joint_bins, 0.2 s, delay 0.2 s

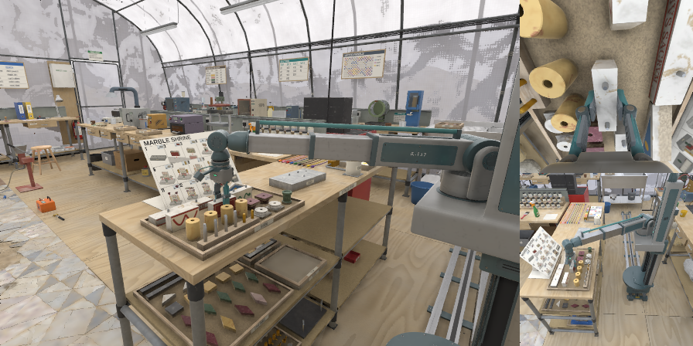R joints -35 92 169 182 0 -92 125, 716 463 916, 0 0 -100, 100 -1 0, 30. Torso joints 621. Base. Camera -16 1086 1294, 64 -72 -27, -75 -66 0

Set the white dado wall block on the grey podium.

128 134 128 128 128 122 128 50 128 128 128 128
